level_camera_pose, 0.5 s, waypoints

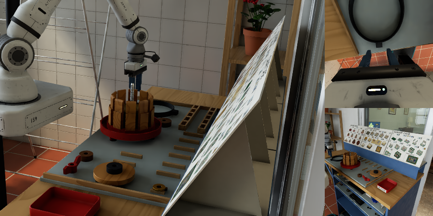R -80 520 1687, 1 100 0, -38 0 -92, 46. Base. Camera 604, 2 33 94, 100 -6 0
R480630672501600500462500408046 B500500500

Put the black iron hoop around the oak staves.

R481645671501600500461501408046
